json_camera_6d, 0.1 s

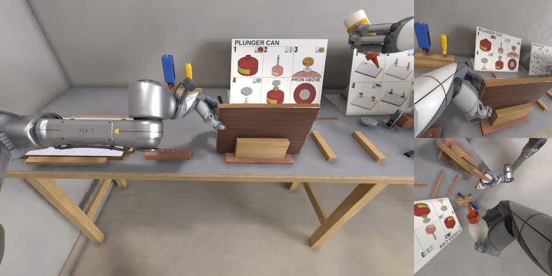R 410 -267 470, -28 -55 79, -92 38 -6, 36, tips 14 25 134, 25 77 135, 6 78 135, -11 72 131. L 43 -55 539, 75 50 42, -2 66 -75, 48, tips 13 -19 134, 25 -85 136, 6 -81 135, -11 -82 131. Base. Camera 454, 0 -76 -65
{"right": {"position": [0.410, -0.267, 0.470], "rotation": [0.265, 0.743, 0.615, -0.923, 0.380, -0.062], "gripper": 0.036, "thumb": [0.014, 0.025, 0.134], "index": [0.025, 0.077, 0.135], "middle": [0.006, 0.078, 0.135], "ring": [-0.011, 0.072, 0.131]}, "left": {"position": [0.043, -0.055, 0.539], "rotation": [0.658, -0.556, -0.507, -0.020, 0.660, -0.751], "gripper": 0.048, "thumb": [0.013, -0.019, 0.134], "index": [0.025, -0.085, 0.136], "middle": [0.006, -0.081, 0.135], "ring": [-0.011, -0.082, 0.131]}, "base": [0.000, 0.000, 0.000]}

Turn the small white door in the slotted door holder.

{"right": {"position": [0.410, -0.267, 0.471], "rotation": [0.264, 0.743, 0.615, -0.923, 0.379, -0.061], "gripper": 0.022, "thumb": [0.021, 0.054, 0.125], "index": [0.022, 0.059, 0.130], "middle": [0.006, 0.066, 0.132], "ring": [-0.011, 0.072, 0.131]}, "left": {"position": [0.061, -0.038, 0.556], "rotation": [0.598, -0.582, -0.550, -0.029, 0.671, -0.741], "gripper": 0.037, "thumb": [0.014, -0.024, 0.134], "index": [0.025, -0.078, 0.136], "middle": [0.006, -0.077, 0.135], "ring": [-0.011, -0.078, 0.131]}, "base": [0.000, 0.000, 0.000]}
